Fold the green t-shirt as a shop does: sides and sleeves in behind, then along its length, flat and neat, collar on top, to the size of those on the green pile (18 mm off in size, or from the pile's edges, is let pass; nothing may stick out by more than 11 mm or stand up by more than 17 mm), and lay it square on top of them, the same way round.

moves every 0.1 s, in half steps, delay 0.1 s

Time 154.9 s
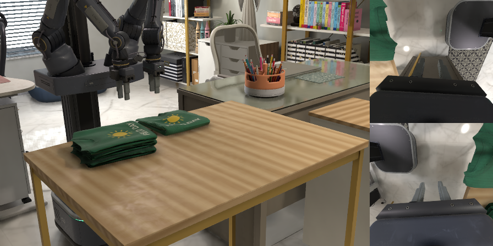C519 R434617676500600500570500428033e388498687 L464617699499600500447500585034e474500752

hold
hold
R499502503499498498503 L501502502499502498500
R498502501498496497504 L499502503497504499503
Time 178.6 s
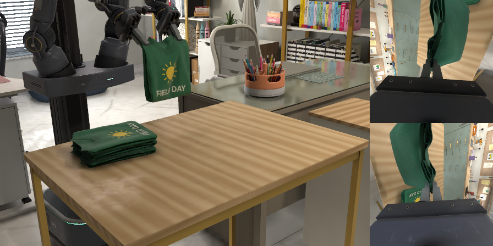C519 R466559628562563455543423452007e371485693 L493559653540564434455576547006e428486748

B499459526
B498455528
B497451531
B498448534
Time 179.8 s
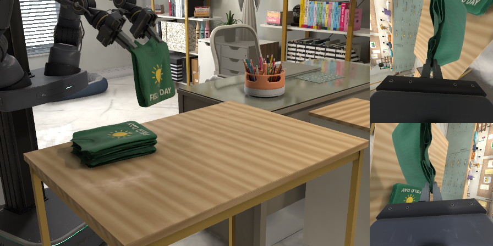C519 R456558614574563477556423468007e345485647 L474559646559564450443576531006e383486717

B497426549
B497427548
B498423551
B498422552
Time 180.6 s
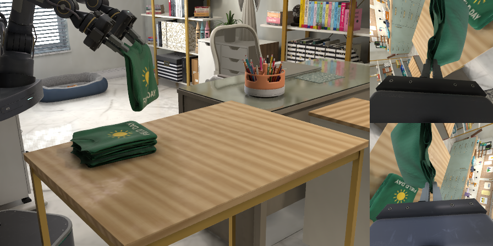C519 R451558601577563498562423484007e336485605 L460559637570564468437576514006e355486683

B498422552
B498421552
B498420553
B497421552
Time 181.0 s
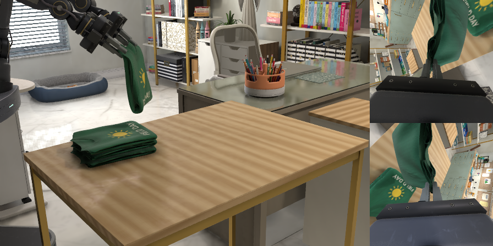C519 R451559594577563510564423494007e336485580 L454559631574564479436576504006e342486660

B497421552
B497422552
B498425550
B498428548
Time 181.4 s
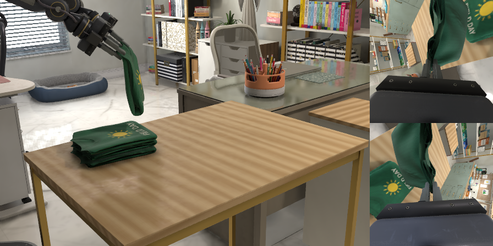C519 R451558585574563522564423505007e341485550 L448559622577564492436576494006e333486630

B497427548
B497431546
B497431546
B498435543
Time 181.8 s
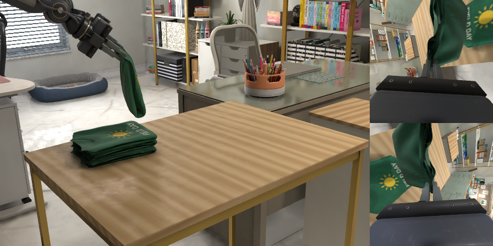C519 R452558578570563532563423513007e348485529 L444558615577564502437576485006e329486606

B497436542
B498439540
B497442539
B498445537
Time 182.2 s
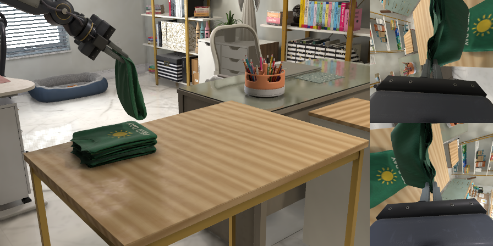C519 R454558574567563539561423520007e355485515 L442559609576564510439576478006e329486591

B497447535
B498451533
B498454531
B498458528
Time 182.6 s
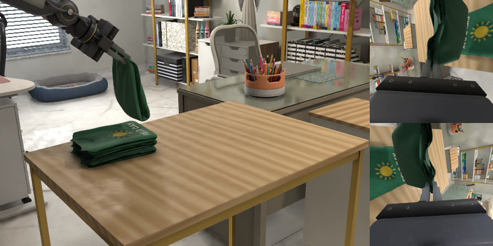C519 R457558569562563547558423527007e366485498 L441559603575564519442576472006e330486569

B497461525
B498465523
B498469521
B498472519
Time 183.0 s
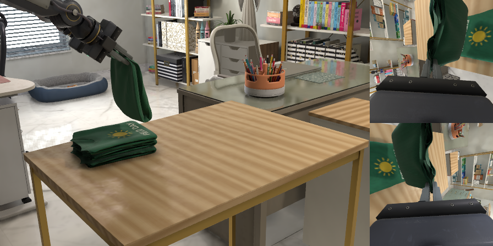C519 R458558566558563551556423531007e373485489 L440559598573564524444576468006e332486558

B498476516
B499480513
B499484511
B499488508
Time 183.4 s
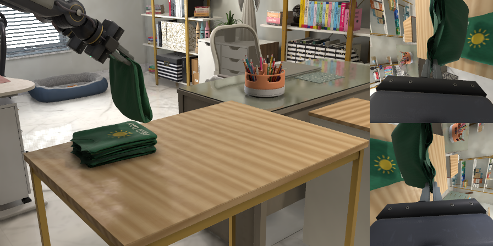C519 R459558564556563553555423533007e376485484 L440559596572564527445576466006e333486552

B499493505
B500497502
hold
hold
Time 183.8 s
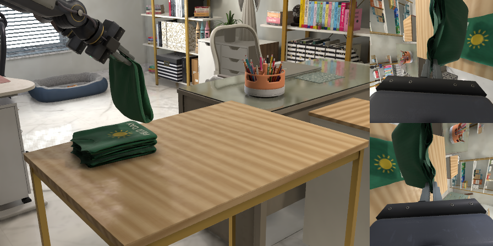C519 R460558564556563554555423533007e378485483 L440559595572564528446576465006e334486549

hold
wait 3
R501498502 L501498502
R506498505 L505500504
R511500509500498500500 L509500509500498500500
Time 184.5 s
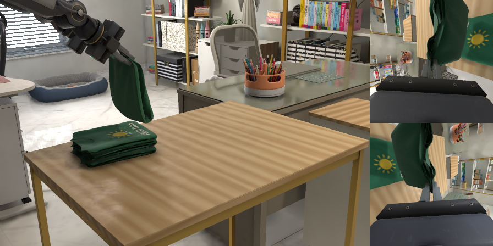C519 R460558564556563554555423533007e379486483 L440559596572564528446576465006e335486550

R514502512 L513502511
R518504511500498500500 L517502513499498498500
R519506516 L518506514499498498500
R519508516500498500500 L518508514
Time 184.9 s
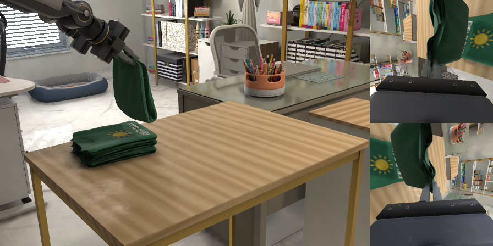C519 R464559567555564554555424534007e383488485 L443560599572564528446576464006e338488551

R518508514500498500500 L517508513502498499500
R517508513 L515508514
R515510511500498500500 L513510511500498500500
R512516513 L513514511
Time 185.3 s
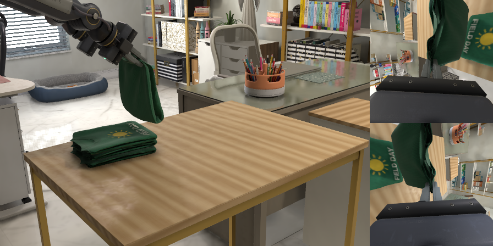C519 R468561570554563555554424535007e386490486 L447562601572563529447577464006e341491552

R514518509 L513518508
R511518509 L510518507
R509516506 L508516507
R505512504 L505512504
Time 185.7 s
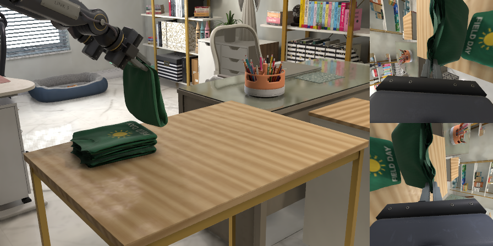C519 R471565573554564555554424535007e390494489 L450565604571564529447576463006e345493554

R503508500 L504506502
R500502500 L500502500
hold
hold
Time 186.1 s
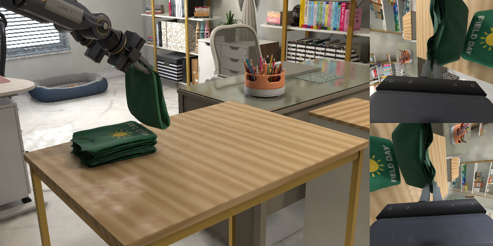C519 R472567573554564555554424535007e391495490 L451568604571564529447576463006e346495555

hold
hold
R499498498
R500496497 L499494496
R500494497 L499492496
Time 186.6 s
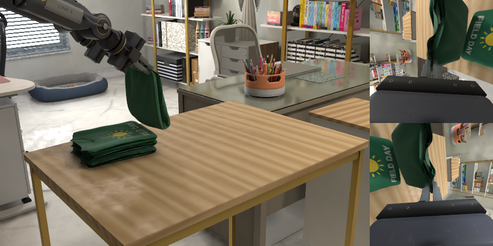C519 R472567573554564555554424535007e391495490 L451567604571564529447576463006e346495555

hold
hold
hold
R495502496 L496502498
R492504496 L493506498
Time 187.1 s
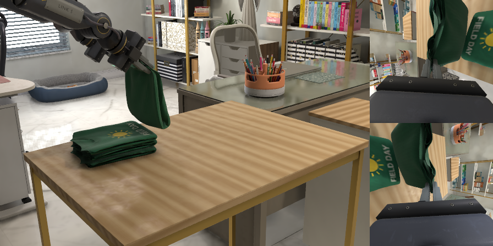C519 R472567573554564555554424535007e391495489 L451567604571564529447576463006e346495554

R489506495 L489508495
R488510494 L488510494499500498500
R483516490499500498500 L484514492
R482518489 L480518490
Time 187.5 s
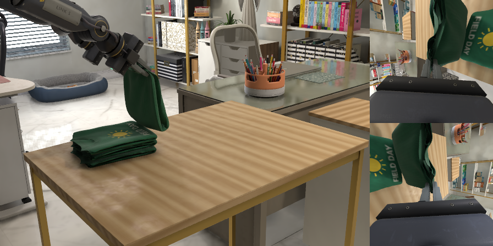C519 R470570572554563555554424535007e390494490 L449570603572563529447577463006e345494555

R476518488500498497500 L478518487
R477518485 L477520485500498497500
R475518483502500499500 L477518485502498496500
R475518483502500499500 L475516483502500496500
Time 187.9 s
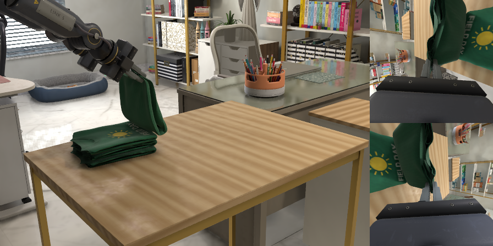C519 R466573569555563556553423535007e389493489 L445574600572562530448577463006e344493556

R473518483502500496500 L475516483
R474516482 L474516482500500497500
R474516484502500496500 L474516484502500496500
R475516483502500496500 L475518483504500495500
